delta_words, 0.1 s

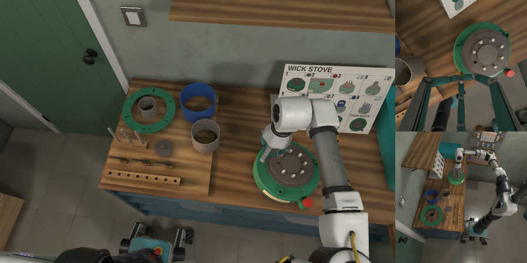R 209 833 319, 0 100 0, 39 0 -92, 6, tips 0 -9 199, 9 5 199, -8 5 200. Base. Camera 1893, -4 89 45, 100 4 0

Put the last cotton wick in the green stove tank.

R right 54 up 3 away 1 ccw 2 close 6t500504499i491496497m509496497 B500500500
